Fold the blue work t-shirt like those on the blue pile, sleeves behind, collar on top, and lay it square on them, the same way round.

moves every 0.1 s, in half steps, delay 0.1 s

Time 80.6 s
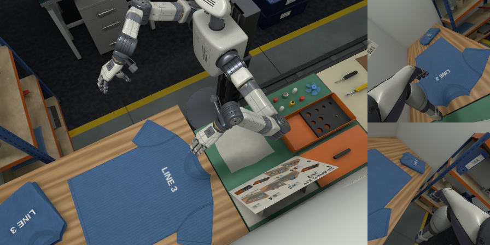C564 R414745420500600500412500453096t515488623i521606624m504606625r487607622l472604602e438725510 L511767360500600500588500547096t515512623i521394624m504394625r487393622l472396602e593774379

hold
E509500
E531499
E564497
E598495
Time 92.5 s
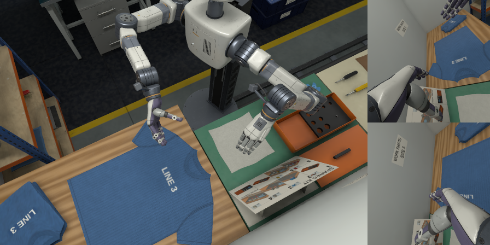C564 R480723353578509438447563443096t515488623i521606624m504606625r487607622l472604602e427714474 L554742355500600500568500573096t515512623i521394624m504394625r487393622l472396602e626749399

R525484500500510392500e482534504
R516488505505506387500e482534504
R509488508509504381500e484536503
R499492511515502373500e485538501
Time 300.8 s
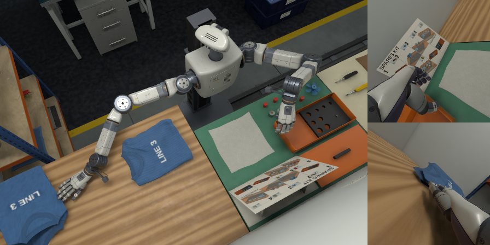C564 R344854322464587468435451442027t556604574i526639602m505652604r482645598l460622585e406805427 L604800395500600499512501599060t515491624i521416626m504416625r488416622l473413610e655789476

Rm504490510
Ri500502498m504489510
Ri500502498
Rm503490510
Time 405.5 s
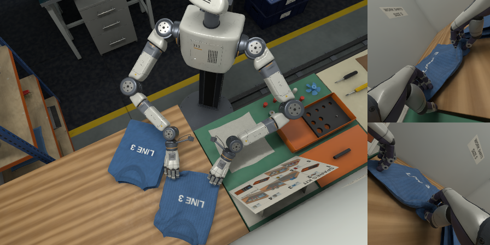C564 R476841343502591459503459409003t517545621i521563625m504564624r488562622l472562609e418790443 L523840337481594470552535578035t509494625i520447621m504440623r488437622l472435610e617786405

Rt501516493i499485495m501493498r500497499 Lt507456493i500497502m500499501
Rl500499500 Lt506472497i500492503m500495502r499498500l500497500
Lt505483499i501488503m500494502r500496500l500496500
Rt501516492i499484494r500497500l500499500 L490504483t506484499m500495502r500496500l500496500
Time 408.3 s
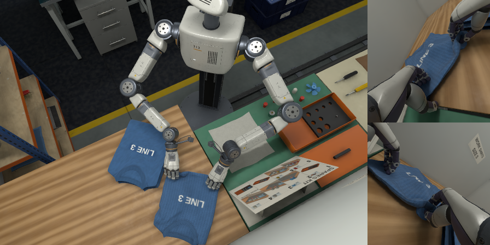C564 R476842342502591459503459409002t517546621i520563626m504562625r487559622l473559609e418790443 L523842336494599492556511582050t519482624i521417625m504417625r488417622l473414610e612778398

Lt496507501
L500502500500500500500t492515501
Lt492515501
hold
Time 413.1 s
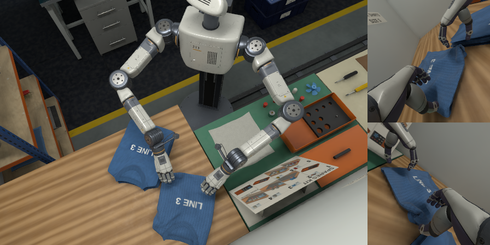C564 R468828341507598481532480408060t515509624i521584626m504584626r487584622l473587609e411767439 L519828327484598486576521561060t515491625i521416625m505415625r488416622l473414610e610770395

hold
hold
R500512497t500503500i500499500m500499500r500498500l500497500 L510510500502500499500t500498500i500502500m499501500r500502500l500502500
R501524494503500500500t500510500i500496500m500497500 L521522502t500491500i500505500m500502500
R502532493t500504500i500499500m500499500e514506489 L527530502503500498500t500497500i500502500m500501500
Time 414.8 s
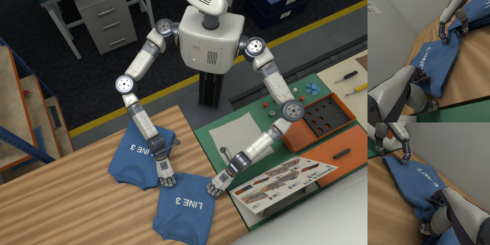C564 R469842338506598483532482407055t515511624i521582625m504582626r487583622l473584609e417773436 L527842328486598489576518562055t515488625i521419625m504418625r488418622l473416610e612773397

hold
R500508500 L500506500
R500510500t500501500r500496500l500497500 L499508498t500499500r500505500l500504500
R500510497498500501500t500506500i500497500m500498500r500494500l500494500 L499508498498500501500t501494500i500503500m500502500r500506500l500506500
R499510496497500500500t501512499i500494499m500496499 L498508497t501488499i500506500m500503500
R500510493496500498500t502523497i500489499m500494499r500497500 L496508495498500504500t502478497i500511499m500506499r500503500
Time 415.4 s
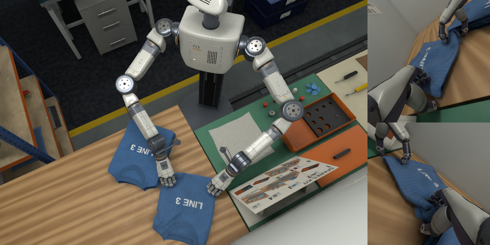C564 R469842339506598483532482407052t515513624i521581625m504581625r487578622l473579609e417773436 L527842328486598488576518562051t515486624i521420625m504419625r488422622l473421610e612773397

R501510492496500498500t502524496i500488499m500492499r500497500l500497500 L494508492496500505500t502477495i500513498m500508498r500504500l500504500
R501506494494500499500t501519496i500488499m500491499r500495500l500495500 L495504494496500505500t502479494i500514497m500510498r500506500l500506500
R500502497494500499500i500490498m500491499r500492500l500493500 L496502498496500505500t500489497i500510498m500509499r500507500l500507500
R500502497493500498500t500502500i500494499m500493500r500492500l500493500 L498502497496500505500t499498500i500505500m500506500r500507500l500506500
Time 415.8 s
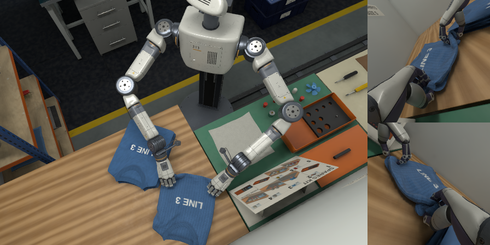C564 R470842337507597479532478408013t516540620i521567624m504571624r487571622l472573609e417775436 L525842327483597486576522562011t517459619i521435623m504430623r488429622l473427610e612775397

R501504494495500496500t500497501m500495500r500493500l500494500 L496502495496500505500t499503502r500506500l500506500
R501504494495500496500t499495502r500495500l500495500 L496502495496500505500t499505503i500501501m500502501r500505500l500505500
R501504494493500498500t499497501i500499500m500497500l500496500 L496502495496500505500t500503502i500501501m500502501r500504500l500504500
R501504494492500499500t500500501i500499501r500498500 L498502497495500506500m500502501r500504500l500503500
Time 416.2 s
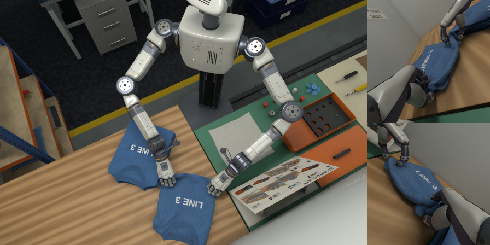C564 R470842336509596475532474409014t516536622i521564624m504566624r487564622l472567609e417777437 L525842326479596483575526561013t516464622i521437624m504434624r488435622l473434610e612776398

R501504494490500497500t500503499i500498500m500498500r500498500l500498500 L495502496493500508500t500498500i500502500m500503500r500504499l500503500
R501504494489500496500t501511497i500493499m500496500r500498500 L495504496492500509500t500496499i500503500m500503500l500503500
R501504494489500496500t501515495i499491498m500494499r500498500l500498500 L496504495492500509500t500494498i500504499m500503499r500503500
R502504496486500495500t502515494i499491497m500494498r500498500l500498500 L498504497493500510500t500491497i500505498m500504499l500502500
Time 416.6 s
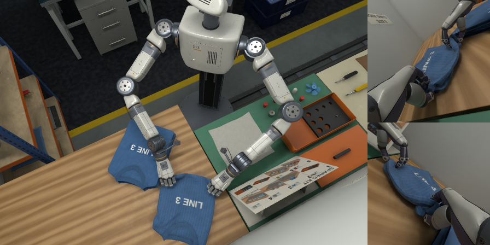C564 R470843335511594468531466411006t516541621i521561624m504563624r487562622l472564609e417782439 L524843325474594478573534559009t516462622i521440624m504437624r488440622l472438610e613778399

R500504497486500495500t501512495r500497500l500497500 L498502497493500510500t500493498i500504499r500502500
Rt501509497i500493498m500496499 L499504498495500506500t500495499m500502500
Rt501507498i500494499 L499502498t500496499l500501500
Rt501505499i500495499m500497500r500498500 Lt500498499i500503499r500502500l500502500
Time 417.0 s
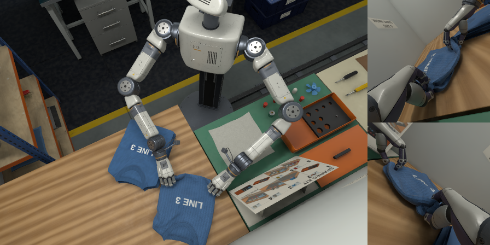C564 R471842334513592462531460414005t516541621i521561624m504562624r487560622l472561609e417786442 L523843325469592475571540558006t516461622i521440624m504439624r488441622l472439610e614779400

Rt500503499i500495499r500498500l500498500 Lt500499500i500502500
Rt500501500i500497499r500497500 Lt499501501i500501500m500500501
Rt500499501i500498500m501499500 Lt499502501
Rt500498501i500499500 Lt499502501r500501500l500501500
Rt500498501 Lr500502500
Rt499498501l500499500 Lt499502501i500500501
Rt499498501m500500501
Rt499497501i500500501 Ll500501500
Rr501498499 Lm500501500r500501500
Rm500499500l501499500 Ll500501500
Rr500498499
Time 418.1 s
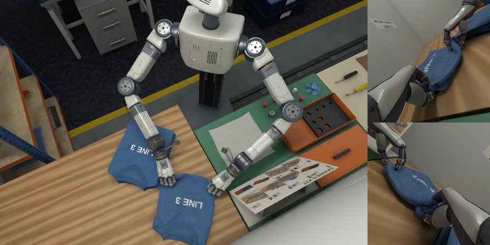C564 R471842334513591462531460414009t516537623i521561626m504561625r487557622l472558609e417786442 L523842325469592475571540558009t516463624i521440626m504440625r488445622l472443610e614779400

R500506497496502498500t500505498i500495498m500497499r500498500 L499504498498500504500t500495498i500504498m500502499l500501500
R502506496489500496500t501516494i500490496m500494498 L498504497493500510500t501484494i499510496m500505498
R500506497486500495500t503526489i499485494m500492497 L498504497491500512500t503474489i499515494m500508497
Rt503527487i499485494m500492497 Lt503474488i499516494m500508497
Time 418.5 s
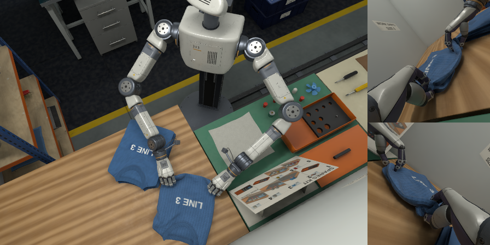C564 R471842334515589458530455416005t516539623i521559625m504559625r487556622l473557609e417789443 L523842324465589472569545556004t516460623i521441625m504442624r488445622l472444610e614779400

L499502498t503475488r500501500
Ri499484494m500492497r500498499l500499500 Lt503475487i499518493m501507497r500502500l500501500
Lt503475487
Rt503526487m501491496l500499500
Ri500483493r500498500l500499500 Ll501501500
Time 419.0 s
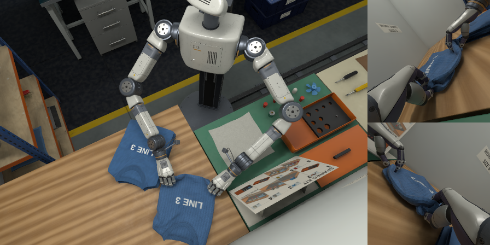C564 R471843334515588456529453417003t515540623i520559625m504559625r487556622l473556609e418792445 L523842324464588470569547556002t516458622i520440625m504443624r488446622l472445610e614779400

Lm500508497
Lt503475488
Li500519493
Lr500501499
Lt503474487l500501500
Lt502473487m501508497r500502500
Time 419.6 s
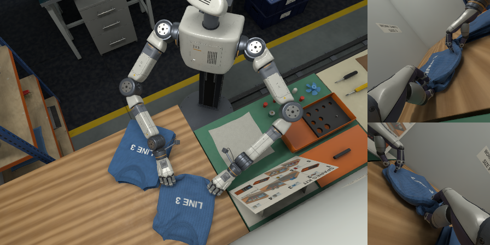C564 R471843334515588456529453417004t516540623i521559625m505559625r487555622l473555609e418792445 L523842324464588470569547556002t517459623i523440626m504444624r487447621l473446610e614779400

hold
R499496496 L498496497i497520492
R498486494500502500500 L498486494500498500500
R497476492500504500500 L497476490i496520492m500509496l500501500
R498470494 L498472491t501472486
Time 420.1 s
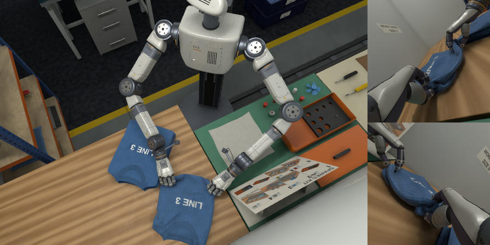C564 R470841333515588456528453416003t516540623i521559625m505558625r487555622l473555609e417792445 L522841324464588470568547556002t518459623i524441626m505444625r488449622l473446610e614779400

R498468494500504500500 L497468490
R496470495 L497470490500498500500i499521492
R496470491500504500500e494480492 L498470487r500501500
R495466484500504500500 L496468481500496500500
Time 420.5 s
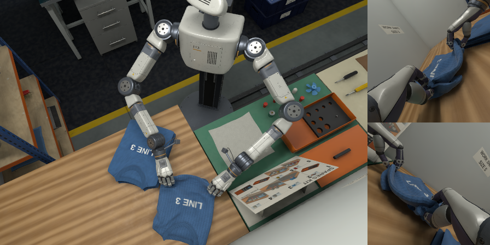C564 R470835332514588455526453416003t516540623i521559625m505558625r487555622l473555609e416790444 L522835322464588470568547557001t516458623i519440626m504445625r488449622l473447610e615779401

R494464479500504500500 L493466478
R494466479500506500500 L491464474
R493464480500506500500 L492462473500498500500
R494464479500506500500 L492464473500496500500
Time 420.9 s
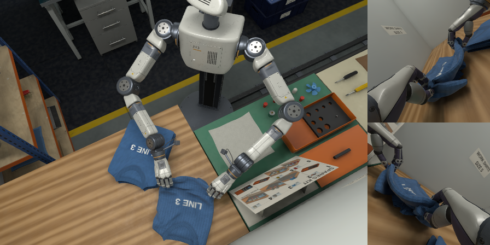C564 R469828328512588455523453415003t516540623i521559625m505558625r487555623l473555609e416785442 L521828317465588469567547558001t516458623i519440626m504445625r488450622l473447610e613777399

R494464479500504500500 L494466475
R494464479500504500500 L494464475
R493464480500506500500 L494464475500498500500
R493464480500506500500 L492464476500496500500
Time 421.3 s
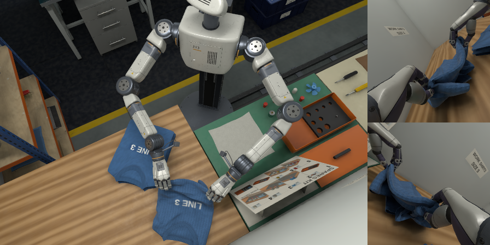C564 R467821324511588454521453414003t516540623i521559625m505558625r487555623l473555609e417781439 L519821312465588469566547559001t516458623i519440626m504445625r488450622l473447610e611774397

R494464479500506500500 L492464473
R493464478 L492464473
R495472484500504500500 L494470479500498500500
hold
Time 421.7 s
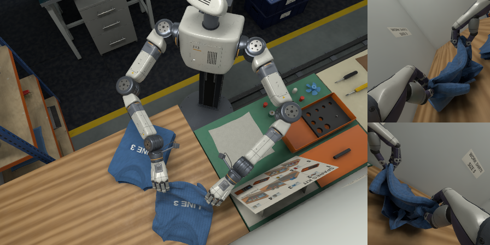C564 R466814320509588454518453413003t516540623i521559625m505558625r487555623l473555609e418777436 L518814307466588468565547560001t516458623i519440626m504445625r488450622l473447610e608771394

L500496497
R500498500
hold
hold
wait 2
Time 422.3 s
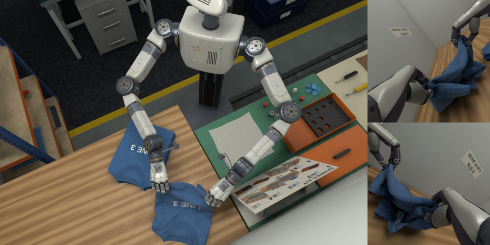C564 R466813319509588454517453413003t516540623i521559625m505558625r487555623l473555609e419776435 L518813306466588468564547561001t516458623i519440626m504445625r488450622l473447610e607771394

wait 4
R496490491500502500500 L497488490500498500500
R490480483 L494478479
R488472477500504500500 L490472473500496500500
R488472477e508472487 L490474473500496500500
R488472477500504500500e509472486 L491472474500496500500
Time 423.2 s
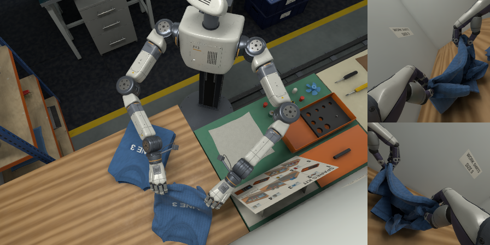C564 R464810316509588454516453413003t516540623i521559625m505558625r487555623l473555609e420774434 L517810303466588468563547562001t516458623i519440626m504445625r488450622l473447610e604769392

R488470477500504500500 L492470473500496500500
R489472478500504500500 L492472473499496498500
R487474480498504501500 L491472474497496500500e475484486
R482476483498504501500 L487478480498496501500e476484488
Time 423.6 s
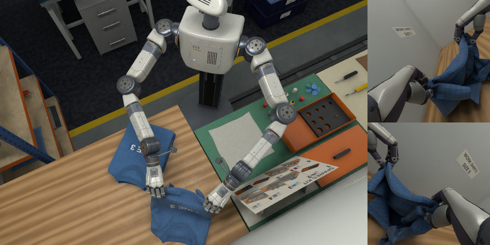C564 R462804312508588454514453413003t516540623i521559625m505558625r487555623l473555609e422768431 L515804298467589467562547563001t516458623i519440626m504445625r488450622l473447610e600767390

R480482490500504500500 L484482485500496500500
R476482491 L480484490
R475486494500502500500 L480486493500498500500
R474490499 L477492500500498500500
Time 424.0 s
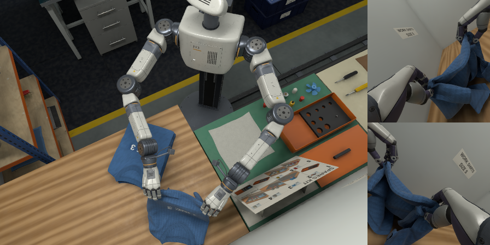C564 R458800309506588454511453412003t516540623i521559625m505558625r487555623l473555609e423766430 L512800294468588466560547564001t516458623i519440626m504445625r488450622l473447610e595765388

R475498506 L475496504
R474500509 L475498506
R473500508 L473498508
R473500508 L474500509
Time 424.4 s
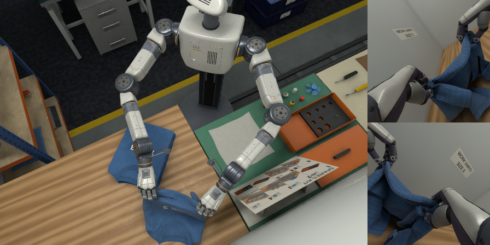C564 R453799310506588453511453412003t516540623i521559625m505558625r487555623l473555609e420765431 L507799294468588465560547565001t516458623i519440626m504445625r488450622l473447610e592764387

R476500508 L476502508
R484500505 L484500505
hold
hold
